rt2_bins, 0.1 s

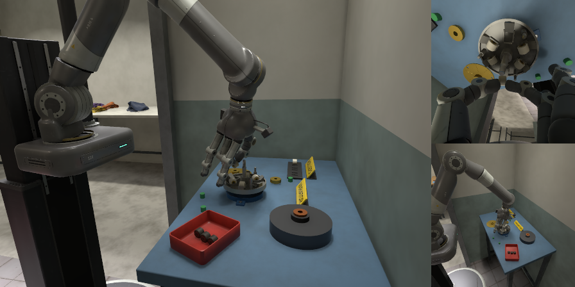R 507 186 96, -20 22 -96, -35 -93 -14, 7, tips 0 -17 158, 30 95 176, 0 14 161, -30 95 176. Base. Camera 781 -529 361, -41 87 -26, 91 41 -4

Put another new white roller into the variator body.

0 128 128 122 128 128 128 255 128 128 128 128 128 128 128 128 128 128 128 128 128 128 128
